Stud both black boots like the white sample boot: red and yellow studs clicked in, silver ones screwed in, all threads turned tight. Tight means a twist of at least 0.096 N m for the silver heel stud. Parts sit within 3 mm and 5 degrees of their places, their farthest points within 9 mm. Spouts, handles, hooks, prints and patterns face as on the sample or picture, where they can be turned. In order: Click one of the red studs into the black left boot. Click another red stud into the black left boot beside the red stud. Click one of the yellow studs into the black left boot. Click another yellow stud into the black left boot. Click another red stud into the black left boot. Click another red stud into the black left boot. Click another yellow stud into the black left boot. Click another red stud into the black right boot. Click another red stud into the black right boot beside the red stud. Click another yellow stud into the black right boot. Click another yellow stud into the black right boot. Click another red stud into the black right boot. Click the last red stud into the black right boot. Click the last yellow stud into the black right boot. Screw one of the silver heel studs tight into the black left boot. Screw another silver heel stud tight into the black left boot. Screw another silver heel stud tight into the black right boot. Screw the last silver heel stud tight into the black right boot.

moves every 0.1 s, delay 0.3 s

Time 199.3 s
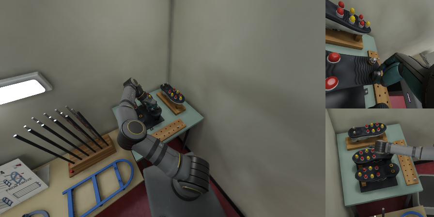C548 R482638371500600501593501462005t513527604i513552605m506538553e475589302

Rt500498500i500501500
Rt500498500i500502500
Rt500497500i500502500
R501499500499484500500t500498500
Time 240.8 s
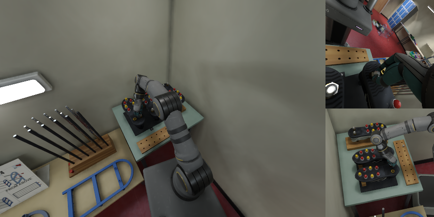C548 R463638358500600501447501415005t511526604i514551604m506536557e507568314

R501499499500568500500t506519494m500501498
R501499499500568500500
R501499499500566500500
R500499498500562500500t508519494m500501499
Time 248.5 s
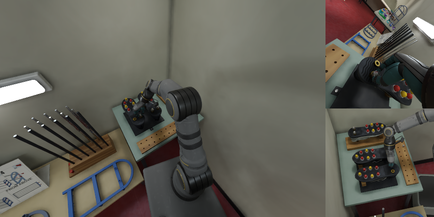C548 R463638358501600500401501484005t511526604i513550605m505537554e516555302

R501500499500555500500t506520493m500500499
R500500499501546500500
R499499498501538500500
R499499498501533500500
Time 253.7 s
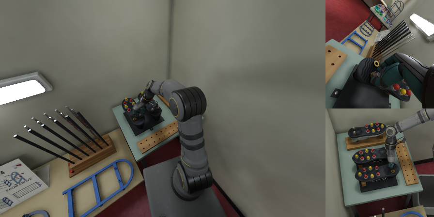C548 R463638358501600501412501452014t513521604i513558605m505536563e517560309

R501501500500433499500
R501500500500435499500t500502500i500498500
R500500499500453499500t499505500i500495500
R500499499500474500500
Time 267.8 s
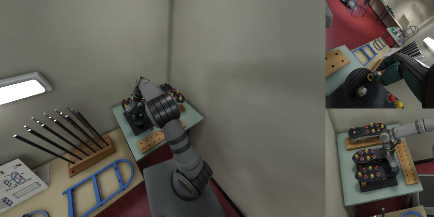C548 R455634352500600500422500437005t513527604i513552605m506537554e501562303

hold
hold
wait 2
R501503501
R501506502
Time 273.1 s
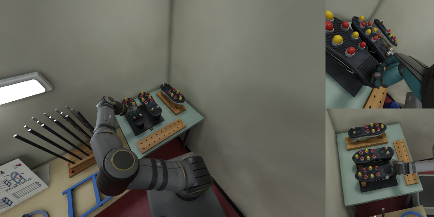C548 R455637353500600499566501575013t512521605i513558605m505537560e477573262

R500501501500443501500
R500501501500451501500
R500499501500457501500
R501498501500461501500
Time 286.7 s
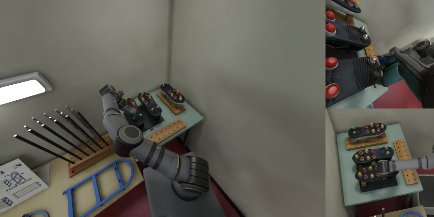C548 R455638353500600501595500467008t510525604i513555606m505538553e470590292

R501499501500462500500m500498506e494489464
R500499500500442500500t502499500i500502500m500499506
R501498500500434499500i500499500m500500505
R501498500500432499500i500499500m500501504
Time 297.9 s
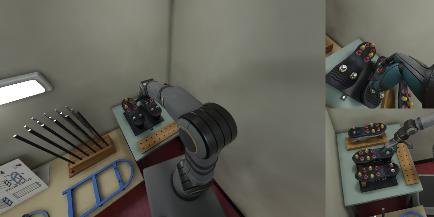C548 R474617368501600499447502585029t512511604i513568605m506536562e519547279

R534490527501487500500
R521494516500492500500
R510498507500496500500
R503499502
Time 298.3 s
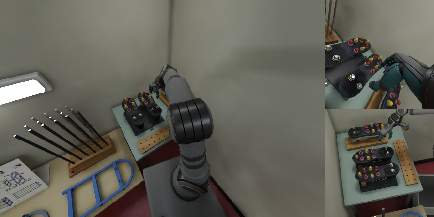C548 R490612380501600500429501570029t512511604i513568605m506536562e513551289

hold
hold
hold
hold
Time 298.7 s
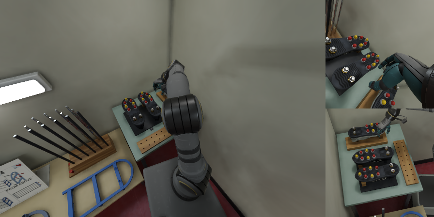C548 R494611383501600500425501566029t512511604i513568605m506536562e512552291

hold
hold
hold
hold
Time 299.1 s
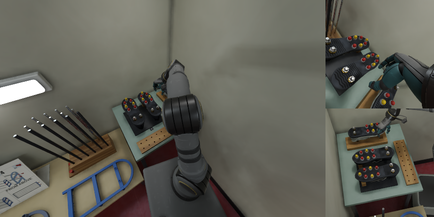C548 R494611383501600500425501567029t512511604i513568605m506536562e512552291

hold
hold
hold
hold
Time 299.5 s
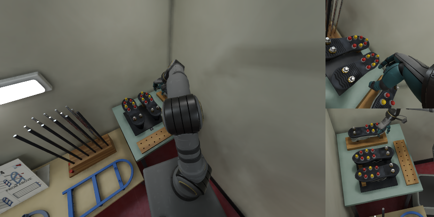C548 R494611383501600500425501567029t512511604i513568605m506536562e512552291

done
